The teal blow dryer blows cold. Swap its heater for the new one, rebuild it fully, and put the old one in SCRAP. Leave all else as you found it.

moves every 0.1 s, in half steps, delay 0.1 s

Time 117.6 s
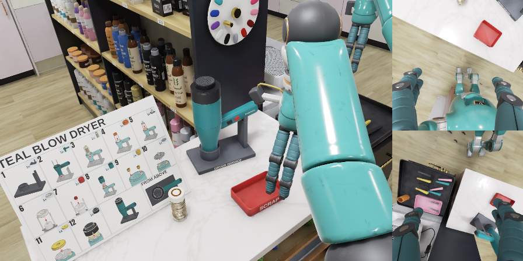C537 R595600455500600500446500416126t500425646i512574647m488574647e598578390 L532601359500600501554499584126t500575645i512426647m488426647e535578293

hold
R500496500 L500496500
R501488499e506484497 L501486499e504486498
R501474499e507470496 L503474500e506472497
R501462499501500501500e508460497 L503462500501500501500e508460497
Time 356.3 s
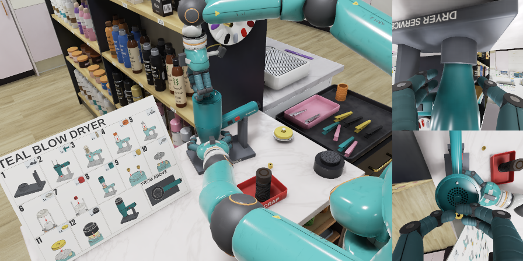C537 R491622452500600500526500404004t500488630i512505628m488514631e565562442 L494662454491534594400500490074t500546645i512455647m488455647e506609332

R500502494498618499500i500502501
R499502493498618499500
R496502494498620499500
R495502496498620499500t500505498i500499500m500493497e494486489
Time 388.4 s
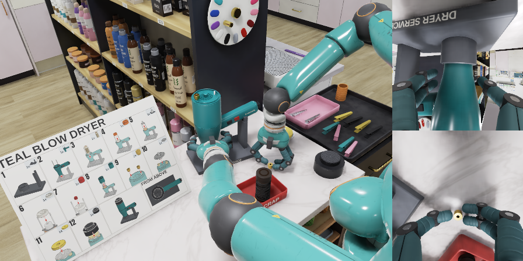C537 R542682441500600500590500456015t500483630i512515630m488516630e602580457 L494662454491534594400500490074t500546645i512455647m488455647e506608333

Rt500501500i500499500m500499500
Rt500501498i500499499m500498498
R500498500t500505496i500496498m500495497
R500484500t500507495i500494497m500493496
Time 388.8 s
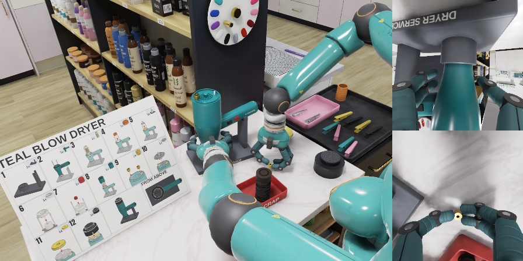C537 R542682441500600500590500456009t500486629i512512630m488513630e602580457 L494662454491534594400500490074t500546645i512455647m488455647e506609333

R500466500
R500440500t500508496i500496498m500491496
R500420500i500497499
R500416500t500508496m500490495
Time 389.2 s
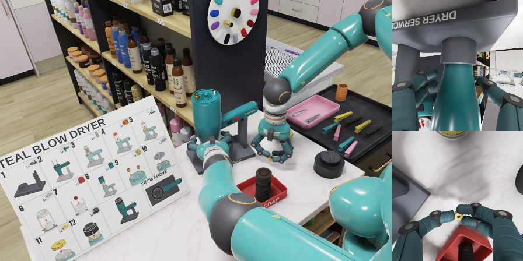C537 R542672441500600500590500456005t500488628i512506627m488514631e605577457 L494662454491534594400500490074t500546645i512455647m488455647e506609333

R500426500500498500500t500508496i500498500m500489495
R497440501500484500500m500488495
R494448504500464500500
R487442505501432498500t500507496
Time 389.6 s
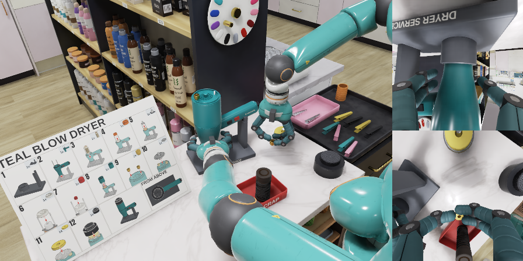C537 R542659441500600500592501460003t500488629i512504627m488514632e610570456 L494662454491534594400500490074t500546645i512455647m488455647e506609332

R477428510501404498500t500506497i500501501m500490495e493476495
R469422513501392498500t500504498i500502502m500491496
R463422515502388501500t500503498i500503502m500492496
R461424516502386501500t500502499i500503502m500493497
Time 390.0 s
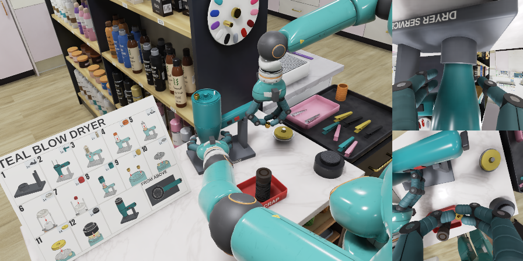C537 R537642443500600500595500533004t500488630i512505628m488513632e609566455 L494662454491534594400500490074t500546645i512455647m488455647e506608333

R461424516503386499500t500502499i500503501m500494497
R459424516503386499500t500502499e466482494
R456426517501386498500t500502499i500502501m500495498
R456428519501386498500
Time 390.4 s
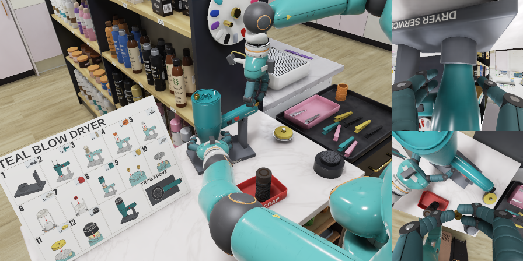C537 R528625447500600500538500592006t500487630i512508629m488512632e604563454 L494662454491534594400500490074t500546645i512455647m488455647e506608333

R452432521502386501500t500503498i500499500m500494497
R441446523502386501500i500499500
R430464528502386501500e428498486
R424486532503386499500e421504481
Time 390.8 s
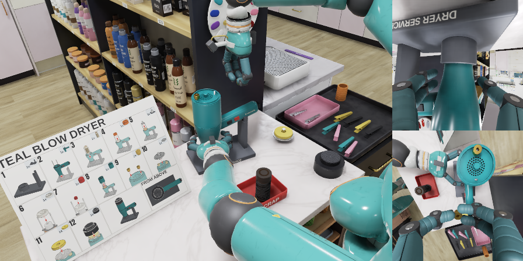C537 R516612451500600500456501590006t500487630i512508630m488512632e593562452 L494662454491534594400500490074t500546645i512455647m488455647e506608333

R427502531503392499500e424512480
R445520523502410501500
R468532515502432501500
R485530509502462501500i500501500m500495497
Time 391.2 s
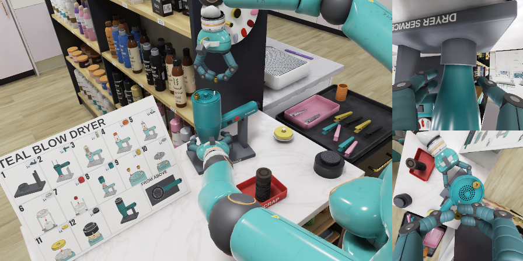C537 R502614457501600499408501538006t500487630i512508630m488512632e577564449 L494662454491534593400500490074t500546645i512455647m488455647e506609333

R495528502
R500516500
R500506500501500503500m500494497
Rt500504497i500499499m500494496
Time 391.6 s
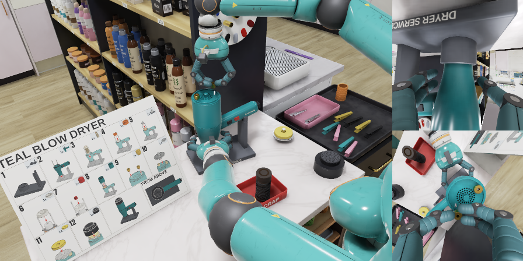C537 R501618457501600500404501528006t500487630i512508630m488512632e575567449 L494662454491534594400500490074t500546645i512455647m488455647e506608333

hold
Rt500505497m500493496
Rt500506497i500498499m500492496
Rm500491495
Rt500507496i500498499
R501500498t500506497i500499500m500492496
R501500492t500505497
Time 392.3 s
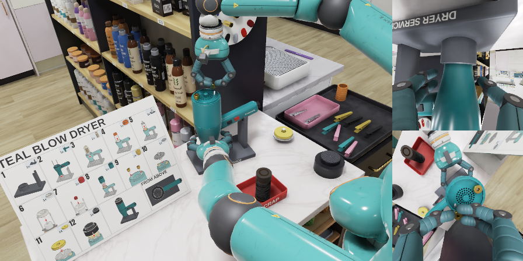C537 R501618457500600500404500528005t500487630i512506629m488513631e576567449 L494662454491534594400500490074t500546645i512455647m488455647e506608333

R503502488i500501501m500493496
R503504488t500504498
R501506492t500503499i500502501m500494497
R500508496
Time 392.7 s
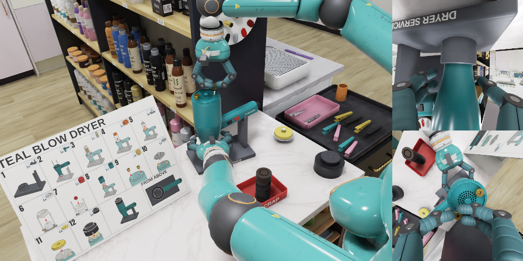C537 R502619455500600500404499528005t500487630i512506629m488513632e577567449 L494662454491534594400500490074t500546645i512455647m488455647e506608333

R501512498t500502499m500495497
R500512500
R500510500i500501500
R500506500t500503498
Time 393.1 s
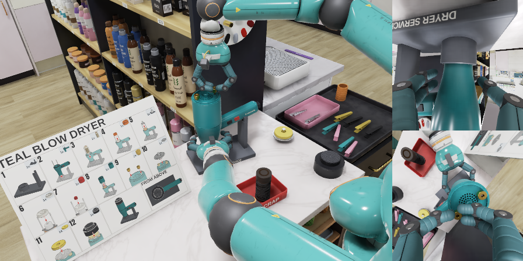C537 R502621455500600500404500528006t500487631i512508629m488512631e577568450 L494662454491534594400500490074t500546645i512455647m488455647e506608333

Rm500495497
R500502500t500504498i500499500m500494497
Rt500506496i500498499m500493496
R500502500498508499500m500492496
R497502501498550499500
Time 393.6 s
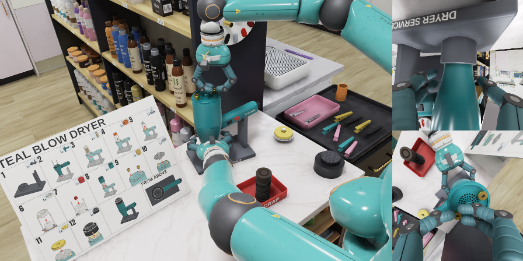C537 R502622455500600500404499528006t500487630i512508629m488512631e577568450 L494662454491534594400500490074t500546645i512455647m488455647e506608333

R495502502498594499500
R495502502498614499500t500505497m500493497
R496502505498620499500e495490496
R496502505500622500500
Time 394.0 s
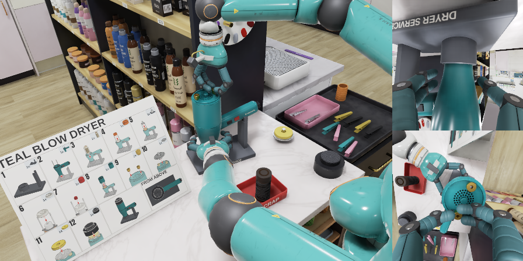C537 R501622455500600500434500575005t500487630i512507629m488512631e576568449 L494662454491534594400500490074t500546645i512455647m488455647e506608333

R498502506500620500500
R500502506497620501500
R500502504497620501500
R502502505498620499500e502490496
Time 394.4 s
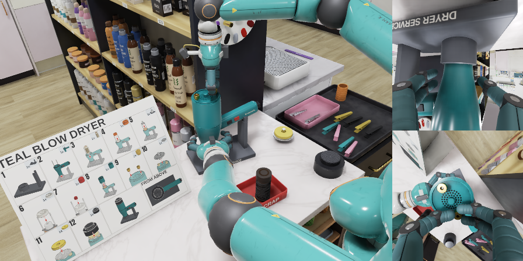C537 R501622456500600500517500598005t500487630i512507629m488512631e575566449 L494662454491534594400500490074t500546645i512455647m488455647e506608333

R502502505500620500500
R503502503500620500500
R506502502497620501500t500504497m500494497
R506502502497620501500i500501500
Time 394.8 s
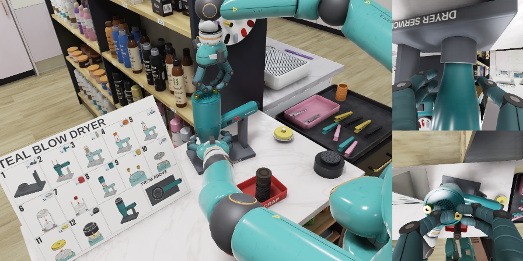C537 R501622457500600500582500558005t500487630i512507629m488512631e576565448 L494662454491534594400500490074t500546645i512455647m488455647e506609332

R506500502498620499500e507488499
R504500500498620499500t500505497i500500501m500493497
R505500498500620500500t500507497i500498500m500492497
R506500496500620500500t500507496i500498499m500492496
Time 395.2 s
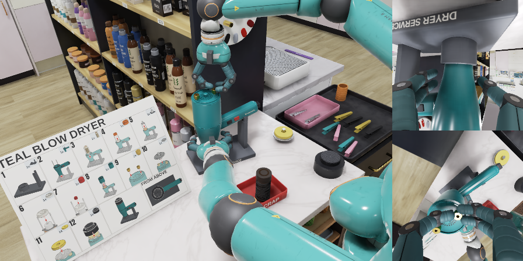C537 R502622458500600500596500473005t500487630i512507629m488512631e577563448 L494662454491534594400500490074t500546645i512455647m488455647e506609333

R504500495497620501500
R502502494497618501500t500505497m500493497e503486497
R502502494498618499500t500504497i500501501m500494497
R500500494498620499500t500504498
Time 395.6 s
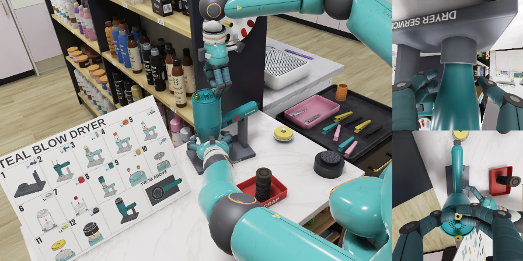C537 R503622457500600500529500404004t500487630i512505628m488513631e578561448 L494662454491534594400500490074t500546645i512455647m488455647e506608333

R498500495498620499500t500503498i500502501m500494498
R498502495498620499500m500495498
R498502495498620499500
R496502494500620500500e497484492
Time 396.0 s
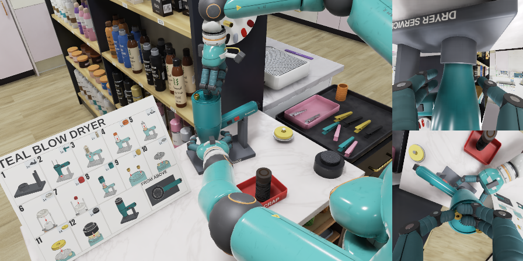C537 R503622456500600500444500417005t500487630i512507629m488512631e578559447 L494662454491534594400500490074t500546645i512455647m488455647e506608333

R495502496500612500500t500504497m500494497
R496500498497570501500t500505497i500499500
Rm500493497
R500502500500504500500t500506497
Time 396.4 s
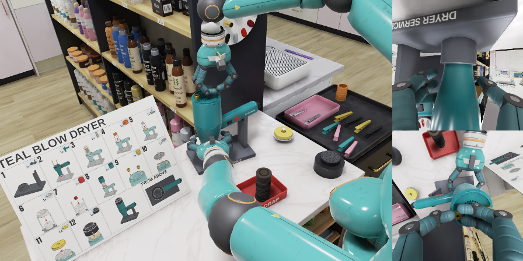C537 R503622455500600500403500477005t500487630i512507629m488512631e577556446 L494662454491534594400500490074t500546645i512455647m488455647e506608333

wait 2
Rt500505497
Rt500504498m500495498
Rt500501499m500498499
R500502500500490500500t500499500i500501500m500501500
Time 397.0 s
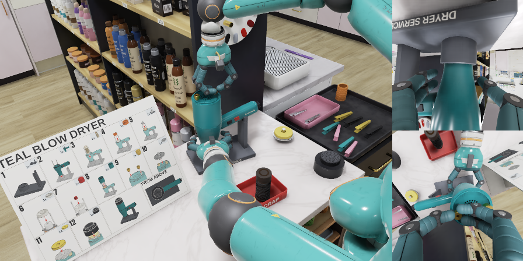C537 R503622455500600500402500478005t500487630i512506629m488512631e577556446 L494662454491534594400500490074t500546645i512455647m488455647e506608333

R502502501500450500500t500498500i500503500m500502500
R506500502502406501500t500496500i500504500m500504500
R505500504502384501500t500496500i500504500m500504500
R504498506503380499500
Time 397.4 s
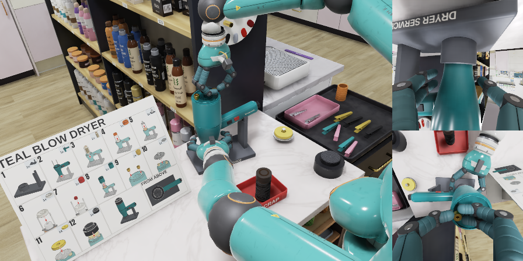C537 R503622455500600500411500455008t500486630i512508629m488514631e578558447 L494662454491534594400500490074t500546645i512455647m488455647e506608333

R501500507503380499500t500499500i500505501m500501500
R500500506502380501500t500501500m500499500e501506503
R500500506502380501500
R500498506503380499500
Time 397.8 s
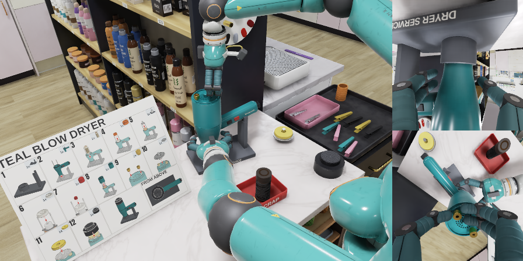C537 R503622456500600500490500400015t500483630i512513630m488517631e578560448 L494662454491534594400500490074t500546645i512455647m488455647e506608333

R498502506503380499500
R496502505501380498500
R496500505500380500500
R495500502502380501500e496504498 L500500500
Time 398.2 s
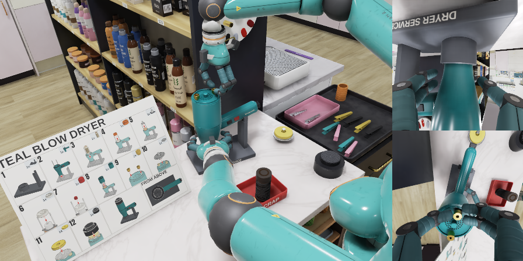C537 R503622457500600500571500430014t500483630i512515630m488516631e578562448 L494662454491534594400500490074t500546645i512455647m488455647e506608333

R494500500502380501500
R494500500503380499500
R494504498503380499500
R494500498502380501500
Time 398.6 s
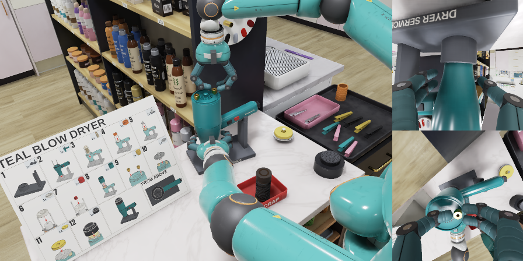C537 R502622458500600500599500512014t500484630i512515630m488516631e576564448 L494662454491534594400500490074t500546645i512455647m488455647e506609332

R495498496502380501500
R497500497503380499500
R498500495501380498500e498500499
R498500495500380500500
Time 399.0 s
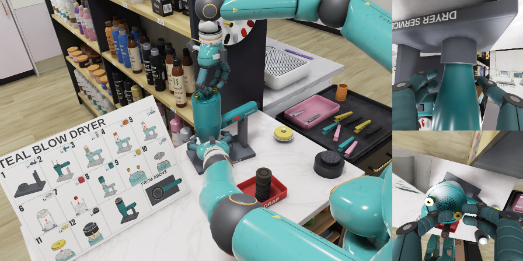C537 R501622457500600500553500585014t500484630i512515630m488516631e576566448 L494662454491534594400500490074t500546645i512455647m488455647e506609332

R500500494502380501500
R502498494502380501500
R502500494503380499500
R504502495501380498500
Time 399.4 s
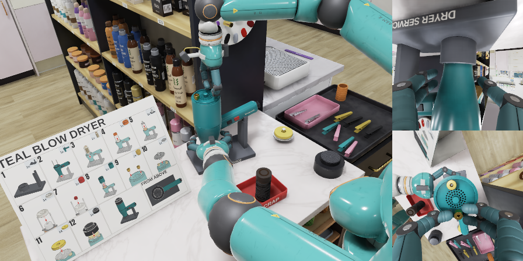C537 R501622456500600500467500594014t500484630i512515630m488516631e576567449 L494662454491534594400500490074t500546645i512455647m488455647e506608333

R504500495501380498500
R505500498502388501500e506500502
R504500500502430501500
R502500501500474500500
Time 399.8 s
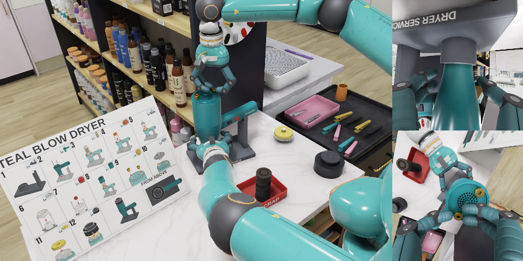C537 R502622455500600500407500536014t500484630i512515630m488516631e577568449 L494662454491534594400500490074t500546645i512455647m488455647e506609333

hold
hold
R500498500500502500500t500505500i500496501m500495500
hold
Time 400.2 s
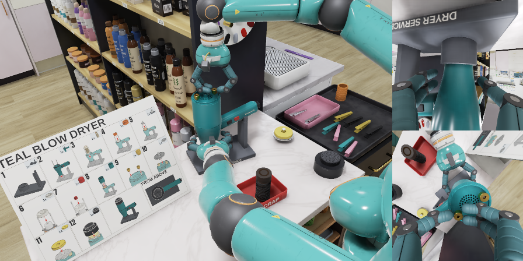C537 R502622455500600500403500525014t500484630i512515630m488516631e577568449 L494662454491534594400500490074t500546645i512455647m488455647e506609332

R500500500500502500500t500501499i500499500m500499499
R498500499500510500500t500502498i500499499m500498498
R497502501500550500500t500506495i500497497m500495496
R495500502498594499500t500509494i500494496m500492496
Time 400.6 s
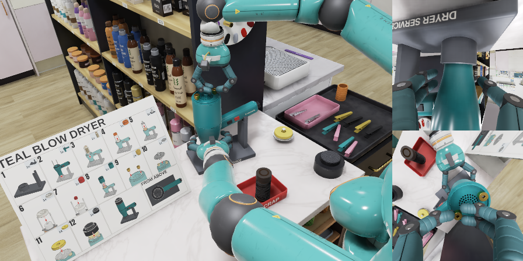C537 R502622455500600500404500528009t500486630i512512631m488513631e577568449 L494662454491534594400500490074t500546645i512455647m488455647e506609332

R494500504497616501500t500508495
R496500505499620502500t500507496i500497499
R498500506500620500500t500508496i500498500m500490496e497488497
R500500506498620499500t500508495m500490495
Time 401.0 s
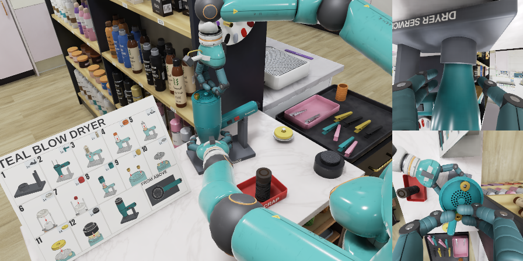C537 R501622455500600500452500587005t500488629i512507627m488514631e576568449 L494662454491534594400500490074t500546645i512455647m488455647e506609332

R500500504497620501500t500509495i500498500m500489495
R500500506497620501500
R502500505498620499500
R503502503498620499500t500507495m500490495
